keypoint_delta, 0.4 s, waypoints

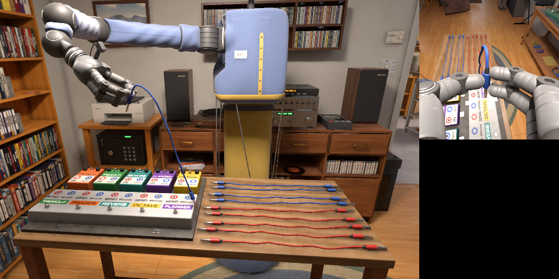R -235 123 729, 79 57 -22, -26 -1 -96, 6, tips 0 -19 160, 15 10 160, -15 10 161. Base. Camera 537, 0 33 95, 100 1 0

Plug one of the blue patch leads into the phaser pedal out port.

R410549529498502496502502508t500516490i500490494m500484490 B500500500
